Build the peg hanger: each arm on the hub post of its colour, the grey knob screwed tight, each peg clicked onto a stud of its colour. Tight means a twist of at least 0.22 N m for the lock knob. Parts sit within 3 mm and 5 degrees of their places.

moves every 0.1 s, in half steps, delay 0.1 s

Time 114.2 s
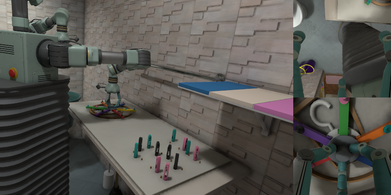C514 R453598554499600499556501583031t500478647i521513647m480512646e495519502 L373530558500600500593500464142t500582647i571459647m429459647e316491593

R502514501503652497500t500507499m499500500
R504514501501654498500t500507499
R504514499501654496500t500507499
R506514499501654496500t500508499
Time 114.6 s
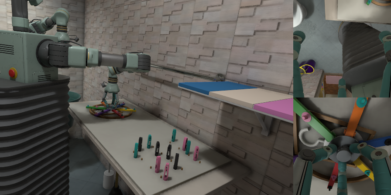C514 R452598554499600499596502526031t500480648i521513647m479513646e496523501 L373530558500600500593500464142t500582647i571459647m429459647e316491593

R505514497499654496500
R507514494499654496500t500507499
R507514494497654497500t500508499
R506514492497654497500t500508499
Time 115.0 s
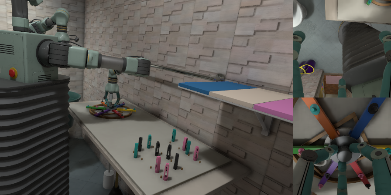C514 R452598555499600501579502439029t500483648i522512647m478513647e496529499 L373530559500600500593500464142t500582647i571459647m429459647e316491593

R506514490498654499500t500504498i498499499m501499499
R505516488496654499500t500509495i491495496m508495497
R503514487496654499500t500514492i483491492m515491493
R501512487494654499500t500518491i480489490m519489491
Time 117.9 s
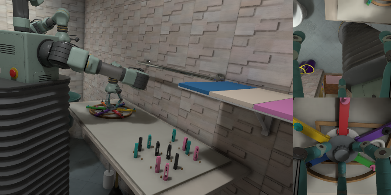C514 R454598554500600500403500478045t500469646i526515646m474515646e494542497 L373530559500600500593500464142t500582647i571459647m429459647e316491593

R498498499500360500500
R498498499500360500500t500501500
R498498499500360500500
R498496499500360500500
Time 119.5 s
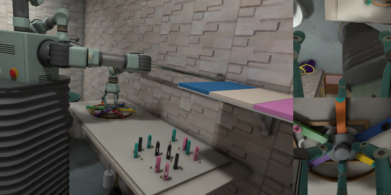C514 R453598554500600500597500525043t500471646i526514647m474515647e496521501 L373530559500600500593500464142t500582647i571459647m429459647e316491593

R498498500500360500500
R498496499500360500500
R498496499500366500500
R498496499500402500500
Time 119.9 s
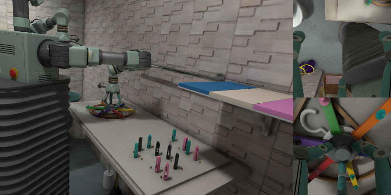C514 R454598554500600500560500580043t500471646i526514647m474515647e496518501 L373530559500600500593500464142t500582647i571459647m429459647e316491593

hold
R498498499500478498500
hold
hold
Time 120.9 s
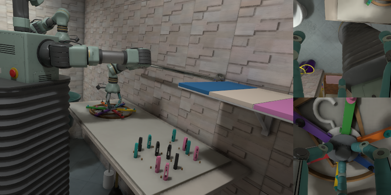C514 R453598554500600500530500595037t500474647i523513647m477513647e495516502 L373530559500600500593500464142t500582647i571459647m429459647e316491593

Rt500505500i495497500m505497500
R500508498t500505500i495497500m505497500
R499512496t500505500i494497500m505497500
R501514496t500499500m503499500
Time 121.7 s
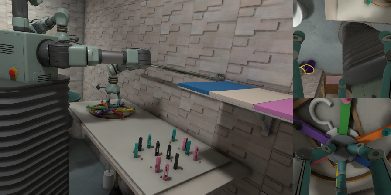C514 R453598554500600501540500592028t500477647i518510647m481511647e495516502 L373530558500600500593500464142t500582647i571459647m429459647e316491593

R501516496498640500500t500517493i480489489m521488489
R501516496500646500500
R501516496500648498500
R499514496500648498500
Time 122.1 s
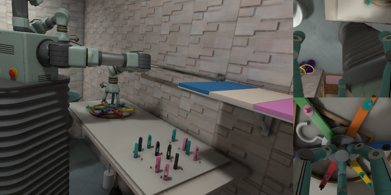C514 R453599554500600500595500531025t500479646i518509646m483510646e496522501 L373530558500600500593500464142t500582647i571459647m429459647e316491593

R499514496498648499500
R501514496500648500500
R501514496500648500500
R501514496500648500500
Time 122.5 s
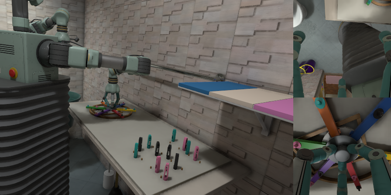C514 R453599554500600500593500463025t500479646i518509646m483511646e496526500 L373530558500600500593500464142t500582647i571459647m429459647e316491593

R499514496498648500500
R499514496498648500500
R499514496498648500500
R499514496498648500500
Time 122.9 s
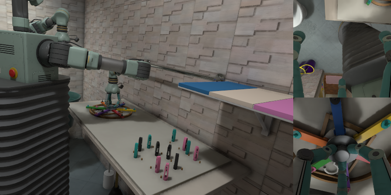C514 R453599554500600500538501408025t500479646i518509646m483511646e496531499 L373530558500600500593500464142t500582647i571459647m429459647e316491593

R499514496500648500500
R499514496500648500500
R499514496498648500500
R499514496498648500500
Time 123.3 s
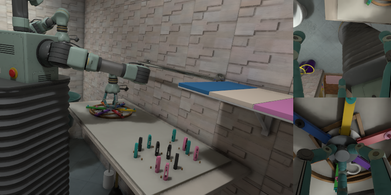C514 R453599554500600501460501408025t500480646i518509646m483511646e495536498 L373530558500600500593500464142t500582647i571459647m429459647e316491593

R499514496498648500500
R497514497500648500500
R497514497500648500500
R499514496500650500500
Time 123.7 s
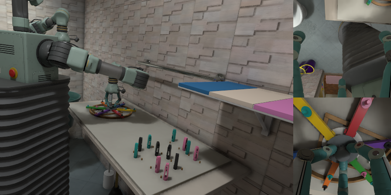C514 R453599554500600500407500464024t500480646i519507646m485513646e494542497 L373530558500600500593500464142t500582647i571459647m429459647e316491593

R499514496498650500500
R499514496498648500500e489540496
R499514496498642500500e491528498
R499514494500604500500e495518497
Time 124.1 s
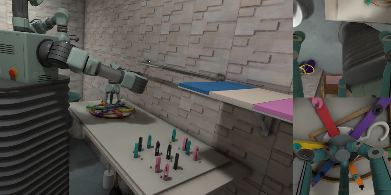C514 R454599555500600500414500550024t500481646i521503645m488515645e492548497 L373530559500600500593500464142t500582647i571459647m429459647e316491593

R497512495500562500500
Rm511482491
hold
hold
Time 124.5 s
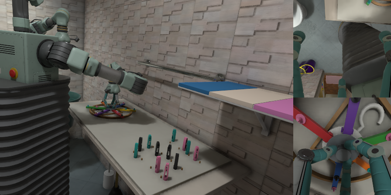C514 R454599555500600500429500571025t500481645i523500645m492517644e492548497 L373530559500600500593500464142t500582647i571459647m429459647e316491593

hold
R495512495500532500500
R495512495500556500500
R494512493500558502500
hold
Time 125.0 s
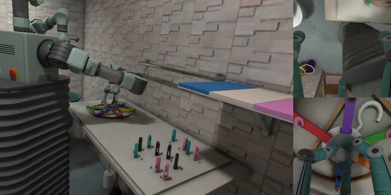C514 R454599555501600500437500578025t500481645i523499645m492518644e492549497 L373530558500600500593500464142t500582647i571459647m429459647e316491593

hold
R493512496500508500500
hold
hold
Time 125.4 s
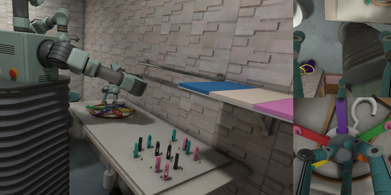C514 R454599554500600500450500586025t500482645i523498644m494519644e492550496 L373530558500600500593500464142t500582647i571459647m429459647e316491593

hold
R493510497t500507497i488498496m506492496
R493508497t500501500i499500500m501500500
Rt500498500i501501500m498501500
R493504496t500497500i502502500m497501500
R493490496t500496500i503503500m495501500
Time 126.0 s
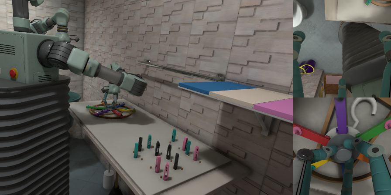C514 R454599554500600500450500587028t500481645i525498644m494521644e492550496 L373530558500600500593500464142t500582647i571459647m429459647e316491593

R496474491t500493501i503506501m491502501
R505466478500498500500t500492502i503509502m486496502
R519464460500494500500t500496501i499510502m489495502
R538474434500488500500t500498501i497509502m492494502
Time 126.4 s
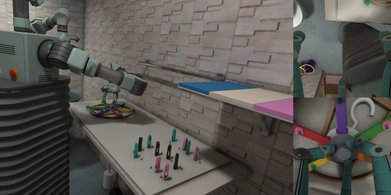C514 R454596553500600500450500587038t500473646i528504645m483520645e493548495 L373530559500600500593500464142t500582647i571459647m429459647e316491593

R553482409500484500500i497507501m496496501
R562486389500480500500m498497501
R566488378500478500500i499502500m499498500
R567486373500476500500i499501500
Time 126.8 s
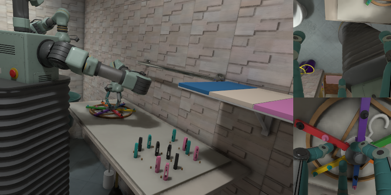C514 R463593539500600500443500582039t500472646i524513646m477515647e499543476 L373530558500600500593500464142t500582647i571459647m429459647e316491593

R566488369500476500500
R563486368500476500500
R563486368500476500500
R561486366500476500500
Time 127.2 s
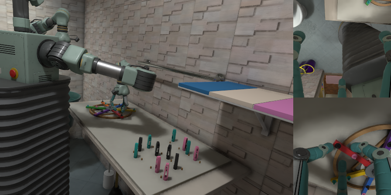C514 R474592518500600500433500574039t500472646i524513646m477514646e500529450 L373530558500600500593500464142t500582647i571459647m429459647e316491593

R559486367500476500500
R557486365500476500500
R557486365500476500500
R554486364500478498500e429382402
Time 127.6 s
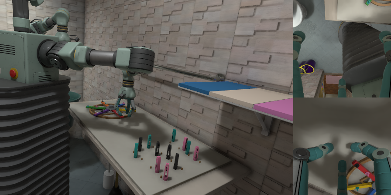C514 R482591500500600500424500565038t500472646i524514646m477514646e495511434 L373530558500600500593500464142t500582647i571459647m429459647e316491593

R554486362500478498500
R551486360500478500500
R549486361500476500500
R547486361500476500500
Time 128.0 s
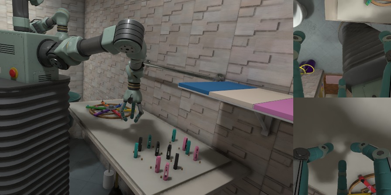C514 R491589478500600500417500555038t500472646i524514646m477514646e483493419 L373530559500600500593500464142t500582647i571459647m429459647e316491593

R545486360500476498500
R543486360500476498500
R541488367500478498500e440476455
R534490383500480500500
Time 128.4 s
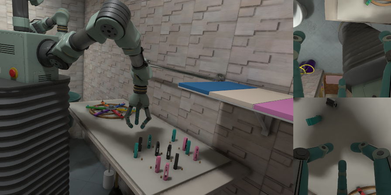C514 R500587454500600500410500543038t500472646i524514646m477514646e469482407 L373530558500600500593500464142t500582647i571459647m429459647e316491593

R525496406500484500500
R516508437498488500500
R508520463
R502520483
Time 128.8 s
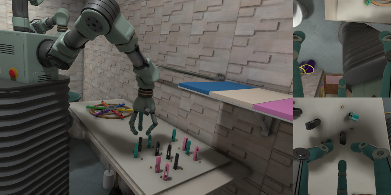C514 R504587439500600500406500535038t500472646i524514646m477514646e464482404 L373530558500600500593500464142t500582647i571459647m429459647e316491593

hold
hold
hold
hold
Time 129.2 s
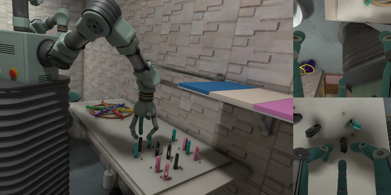C514 R505589438500600500406500534038t500472646i524514646m477514646e465483404 L373530559500600500593500464142t500582647i571459647m429459647e316491593

R495522497t500504500i496498500m504497500
R495542497502502500500
R495546497t500504500i496498500
R495532497t500504500i496498500m504498500
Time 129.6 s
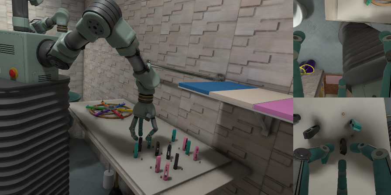C514 R504592438500600500406500534033t500475646i521512647m479512647e466484404 L373530559500600500593500464142t500582647i571459647m429459647e316491593

Rt500504500i496498500m504498500
R496504499t500504500i496498500m504498500
Rt500504500i496497500m504497500
R498494500t500504500i496497500m504497500
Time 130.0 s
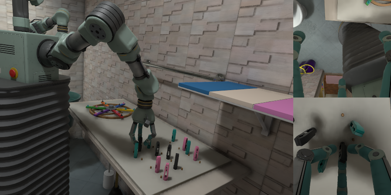C514 R504597437500600500406500535023t500480646i517510647m483510647e468487404 L373530558500600500593500464142t500582647i571459647m429459647e316491593

R498476500t500504500i496497500m504497500
R497458503t500504500i495498500m504498500
R492450518500498500500t500504501i499500500m501500500
R485454543500494500500t500504500e498482509
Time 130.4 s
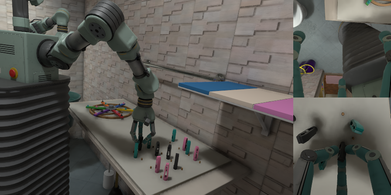C514 R504593438500600500406500535014t500485646i514507647m487507647e466484404 L373530558500600500593500464142t500582647i571459647m429459647e316491593

R477468575500488500500t500505500e518492523
R471478601498482500500t500503498i492496497m507496497e536502532
R461486622498478500500t500508495i484491491m515491491
R456488636500476500500t500513492i478487486m522487486
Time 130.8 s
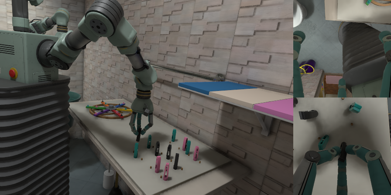C514 R501588450500600500404500529012t500488647i513507647m487507647e470483408 L373530558500600500593500464142t500582647i571459647m429459647e316491593

R451488641500476500500t500514492i478488486m522489486
R447486642500474500500
R445486640500474502500i479490487
R442486639500474502500
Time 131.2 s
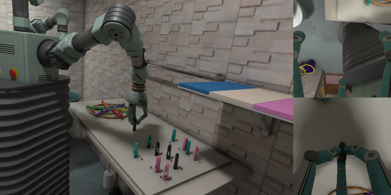C514 R495587469500600499401500517009t500489645i512505646m488505646e478486415 L373530559500600500593500464142t500582647i571459647m429459647e316491593

R440486637502476501500m522491487
R438486638502476500500
R436486636502476500500
R434488637500474500500
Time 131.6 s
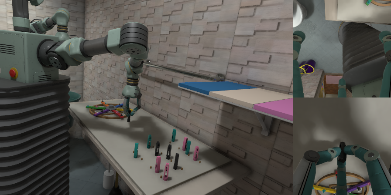C514 R486585491499600499400499503009t500489645i512506646m488505646e490498428 L373530559500600500593500464142t500582647i571459647m429459647e316491593

R433488635500474502500e552710640
R431488633500476502500e532702661
R427484634500476502500i478491487e514654682
R423484633500476502500
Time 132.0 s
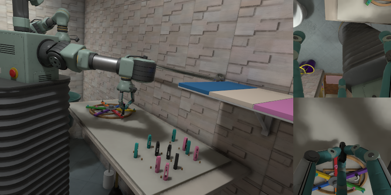C514 R475584516499600499401499487009t500489645i512506646m488505646e500534455 L373530559500600500593500464142t500582647i571459647m429459647e316491593

R421482634500474500500e493552687
R420484632500474500500e485514678
R420484632500474500500e478488670
R422486629500474500500e468480662
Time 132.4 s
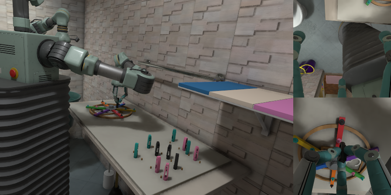C514 R463582537498600498404498473009t500490645i512506646m488506646e498540484 L373530559500600500593500464142t500582647i571459647m429459647e316491593

R421486628500476500500e458484654
R419486626502476501500e447486648
R417486627502476501500i478491486m523492486e441474641
R416486625502474501500
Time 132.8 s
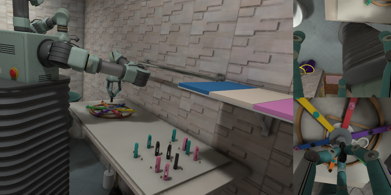C514 R452580556498600498408497462009t500490645i512506646m488506646e493538502 L373530559500600500593500464142t500582647i571459647m429459647e316491593

R418486622502476500500
R422488613502476500500
R434504594502482500500
R449524572502486501500
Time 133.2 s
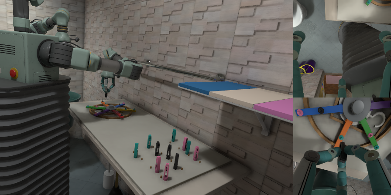C514 R439579575498600498414497450009t500490645i512506646m488506646e483533522 L373530559500600500593500464142t500582647i571459647m429459647e316491593

R469540542
R484546520500496502500
R493534506
R498520499
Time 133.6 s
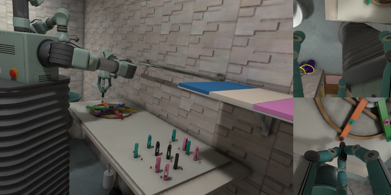C514 R433585585497600498417496445009t500490645i512506646m488506646e475537530 L373530559500600500593500464142t500582647i571459647m429459647e316491593

hold
Rt500512494i477492486
hold
hold
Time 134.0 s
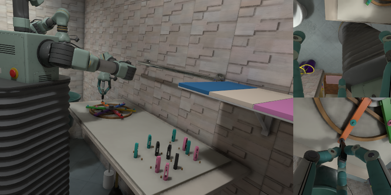C514 R433587585497600498417496444009t500490645i512506646m488506646e475537530 L373530559500600500593500464142t500582647i571459647m429459647e316491593

R499500496503504495500
R499502496504510493500
R499504496504510493500m523493486
R500506498
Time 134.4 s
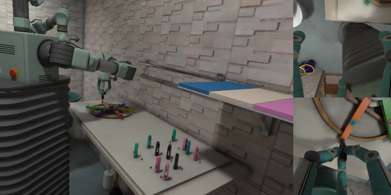C514 R433587585498600499416498446009t500490645i512507646m488506646e475537530 L373530559500600500593500464142t500582647i571459647m429459647e316491593

R498510499
R498512499
R498514499e498504500
R500516498
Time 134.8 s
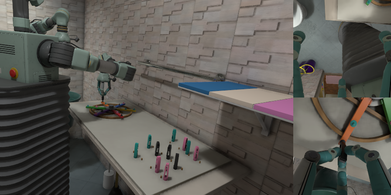C514 R433589585500600500414500448009t500490645i512507646m488507646e475539530 L373530559500600500593500464142t500582647i571459647m429459647e316491593

R500522498
R500526498
R500526498
hold
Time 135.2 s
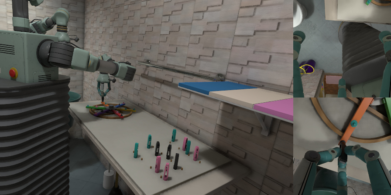C514 R433590585500600501414500448008t500491645i512507646m488507646e475539530 L373530558500600500593500464142t500582647i571459647m429459647e316491593

R501520498t500511493i479488487m521488487
hold
hold
R505520497t500516491i475485483m526486482
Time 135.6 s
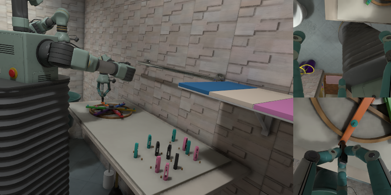C514 R432591585500600501414500448008t500491644i512507646m488506646e475539530 L373530558500600500593500464142t500582647i571459647m429459647e316491593

R507522496t500517490i473485481m527485481
R507526496m528485481
R505530495
R505530495
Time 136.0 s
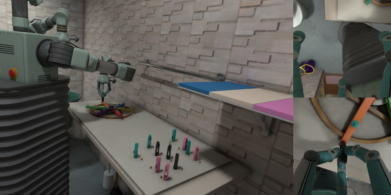C514 R433591585500600501415500448007t500491644i511506645m488506645e475539529 L373530558500600500593500464142t500582647i571459647m429459647e316491593

hold
hold
hold
hold
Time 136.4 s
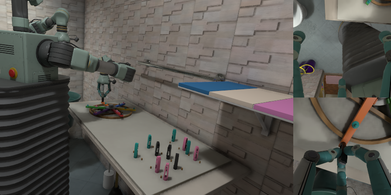C514 R433592585500600501415500448007t500491644i511506645m488505645e475540529 L373530558500600500593500464142t500582647i571459647m429459647e316491593

R503522495t500509495i486492492m515492492
R503520495t500499500i499500500m501500500
R503518495t500498500i501501500m499501500
R501510496t500496501i502502500m498502500
R499482496t500495501i502503500m498503500
R499456494t500491501i507505500m494505500
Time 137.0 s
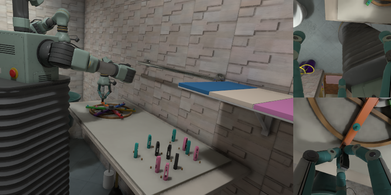C514 R434595585500600500414500448011t500490644i514506645m485505646e475541529 L373530559500600500593500464142t500582647i571459647m429459647e316491593

R500422492t500487502i510507501m490508501
R505400488t500488502i508505501m492506501
R524398472m496504500
R544414451500502500500
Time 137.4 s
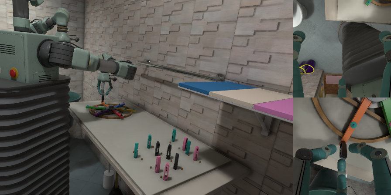C514 R434585584500600500414500448033t500477646i522512646m477512647e476535529 L373530558500600500593500464142t500582647i571459647m429459647e316491593

R568446424t500498500i501501500m500501500
R587474406500504500500
R596496395500504500500
R599506390
